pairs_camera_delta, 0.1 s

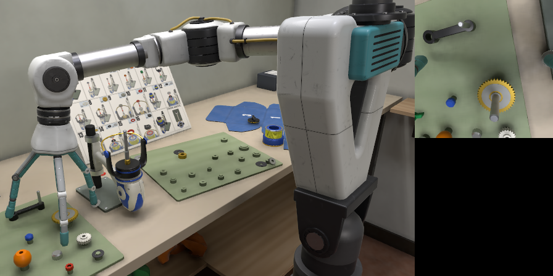R -314 165 764, -8 96 26, 100 8 2, 175, tips 0 -96 200, 86 51 198, -83 48 200. Camera 486, 1 -92 -39

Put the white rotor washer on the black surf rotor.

position x=-5 y=+6 z=-1 rotation rx=-0.9 ry=-0.3 rz=+0.5 grip=-7 index index_x=-8 index_y=-7 index_z=+4 middle middle_x=+0 middle_y=+0 middle_z=+0
